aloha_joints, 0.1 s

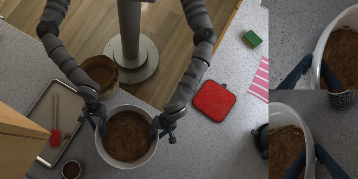R joints 84 17 -86 65 75 -62 -100, 809 -51 986, 65 19 -73, -3 -96 -27, 5. L joints 90 26 -95 50 115 -67 -134, 807 205 982, 43 -24 -87, 2 -96 28, 6. Camera 883 115 2120, -26 -2 -97, -10 100 0
[1.578, 0.448, -1.653, 0.869, 2.005, -1.173, -2.333, 0.05, 1.459, 0.305, -1.505, 1.130, 1.302, -1.091, -1.738, 0.04]

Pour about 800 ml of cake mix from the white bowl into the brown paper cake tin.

[1.590, 0.450, -1.652, 0.878, 2.010, -1.179, -2.303, 0.00, 1.463, 0.303, -1.500, 1.133, 1.309, -1.096, -1.718, 0.00]
